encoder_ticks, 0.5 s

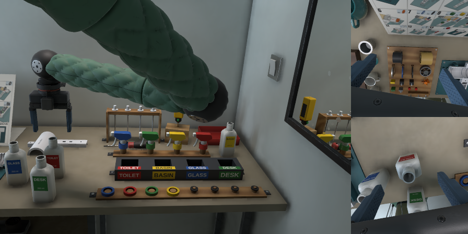R joints 49 32 -75 113 55 -94 62, 606 -24 983, 0 0 -100, 22 -98 0, 93. L joints 35 66 -37 99 71 -94 23, 716 569 1107, 0 0 -100, 0 -100 0, 110. Torso joints 930. Base. Camera -257 -467 1383, 93 5 -35, 8 -99 7
2608,2417,1191,3337,2675,975,2754,93,2447,2798,1632,3178,2853,981,2308,110,930,0,0,2048

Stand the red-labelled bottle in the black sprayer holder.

2585,2411,1166,3301,2644,1016,2735,43,2447,2798,1632,3178,2852,981,2307,110,930,0,0,2048
